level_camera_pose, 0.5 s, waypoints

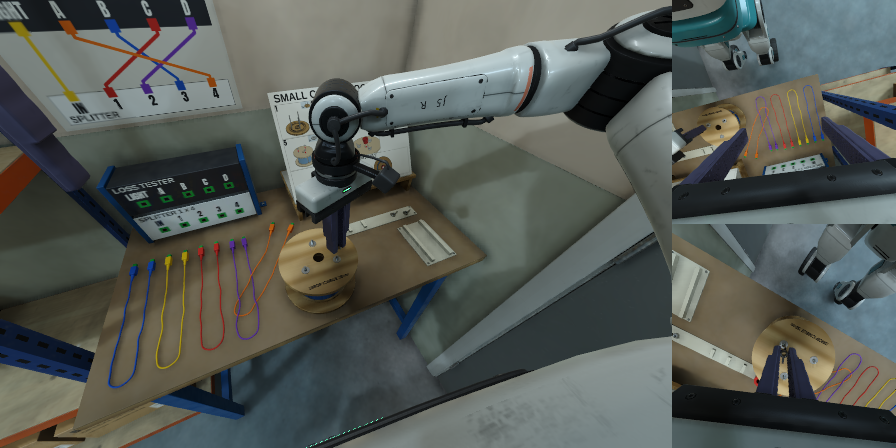R 1 362 295, 0 100 0, -73 0 -69, 13. L -307 113 154, 0 100 0, -96 0 -28, 128. Base. Camera 517, 0 72 70, 100 0 0
R500590324500600500427500431013 L423528288500600500404500472128 B500500500

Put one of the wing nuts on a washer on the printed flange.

R501595324500600500427500432000
